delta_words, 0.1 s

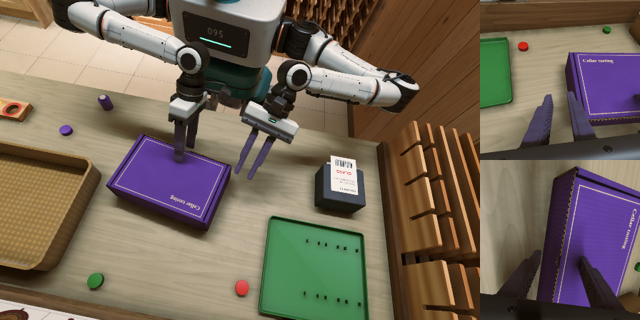R -107 625 362, -13 90 -41, -29 -43 -86, 65. L 59 578 280, -36 73 -59, -93 -21 31, 25. Base. Camera 1555, 7 88 47, 100 -8 0

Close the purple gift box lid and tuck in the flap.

R down 3 tipaway 0 close 1 L right 7 up 5 near 2 tipaway 0 B500500500
